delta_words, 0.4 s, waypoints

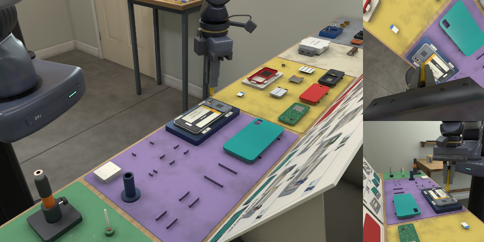R 74 350 715, 0 100 0, 32 0 -95, 11. Base. Camera 449, -1 55 83, 100 1 0

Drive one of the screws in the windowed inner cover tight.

R right 1 up 1 ccw 7 close 11 B500500500
